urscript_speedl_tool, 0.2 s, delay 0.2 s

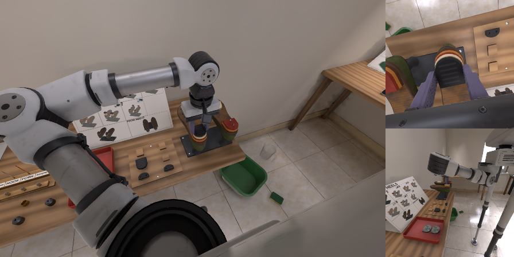R 24 412 349, 0 100 0, -94 0 -35, 44. Base. Camera 608, 0 76 65, 100 0 0

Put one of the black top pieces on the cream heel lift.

speedl(in_tool([0.004, 0.002, 0.012, 0.00, 0.00, 0.00]), a=5)
rq_move(178)
set_base([0.000, 0.000, 0.00])
